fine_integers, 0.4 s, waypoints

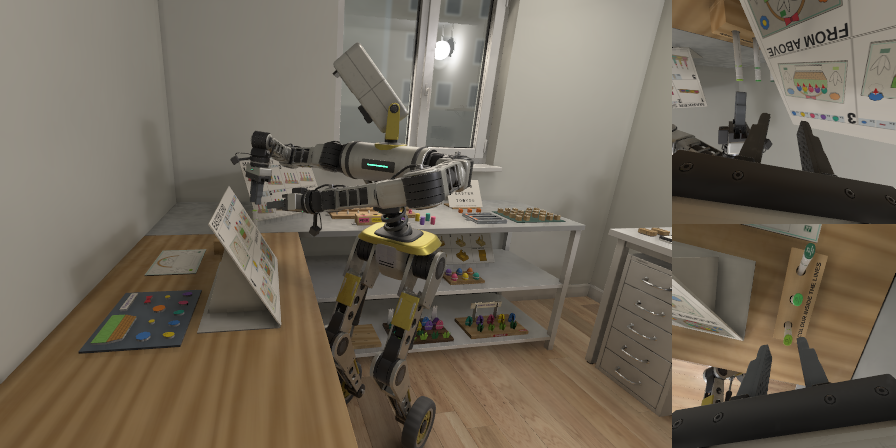R 257 -406 195, 13 -4 -99, -28 -96 0, 32. L 338 -216 222, 13 -97 -23, 97 7 25, 34. Base. Camera 1081 583 495, -76 -58 -29, -61 79 4
25706,-40604,19455,30838,-4342,2151,3195,33827,-21621,22180,14140,12442,-8325,3416,0,0,0

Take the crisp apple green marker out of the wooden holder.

25713,-40610,19446,30839,-4344,2152,3195,30718,-28584,17728,9157,13689,-9131,3416,-1,-1,-3
